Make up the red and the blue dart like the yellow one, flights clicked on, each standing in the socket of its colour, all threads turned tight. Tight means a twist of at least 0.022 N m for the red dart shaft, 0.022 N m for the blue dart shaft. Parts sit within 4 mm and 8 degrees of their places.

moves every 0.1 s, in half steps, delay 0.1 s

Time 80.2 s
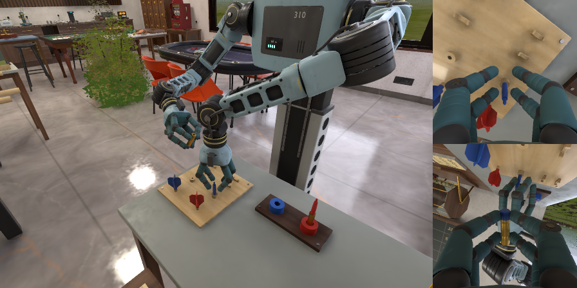C532 R480585391546536419576530557008t519489631i519513630m481513630r481489631e481566508 L499610374500600500597500474018t519517631i519484631m481483631r481517631e566521358

Li500504500m500505500r500496500
Lt500496500i500504500m500505500r500496500
Lt500496500i500504500m500505500r500496500
Lt500496500i500504500m500501500r500501500
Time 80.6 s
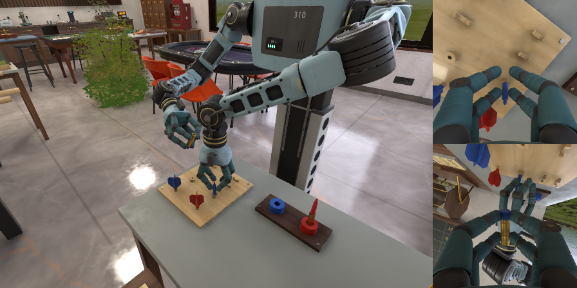C532 R480585391546536419576530557008t519489631i519513630m481513630r481489631e481566508 L499610374500600500597500474008t519512631i519488631m481488631r481513631e566521358

Lt500496501i500504501r500501500
Lt500496500i500504500
Lt500495500i500505500
Lt500499499i500503498m500505498r500495498
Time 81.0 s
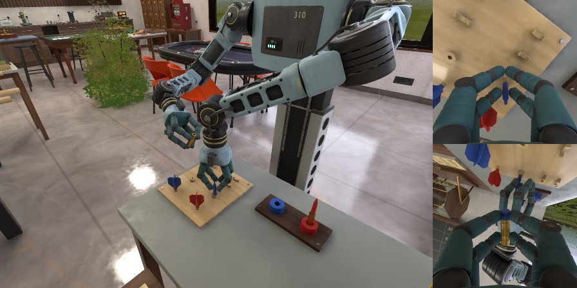C532 R480585391546536419576530557008t519489631i519513630m481513630r481489631e481566508 L499609374500600500597500474000t519508631i519492631m481489632r481514631e566520358

Lt500496497i500507496m500510496r500490496
L503492501t500499499i500504498m500507498r500494498
L501482502500498500500m500506498
L501462502501486502500
L499444503503470505500t500498499e514466489
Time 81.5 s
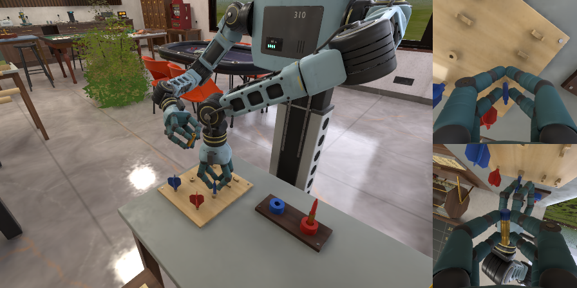C532 R480585391546536419576530557008t519489631i519513630m481513630r481489631e481566508 L499609374500600500597500474000t519507631i519494631m481490631r481513631e566520358

L499422506506444510500e522454482
L494408506509422514500
L495400508511406514500
L494396509515396516500
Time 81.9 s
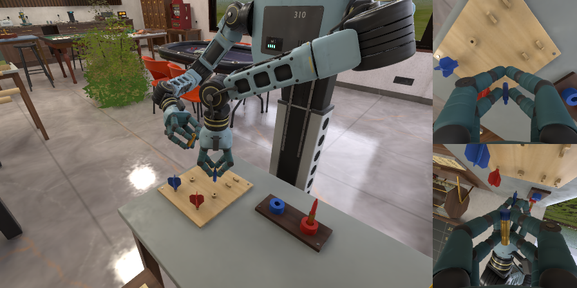C532 R480585391546536419576530557008t519489631i519513630m481513630r481489631e481566508 L498595375494600502599506508000t519507630i519494631m481490631r481513631e570513355

L494396509520394516500e537452484
L494398509523392514500e536454486
L492408510527394513500e530460491
L489424512529394512500e526470493
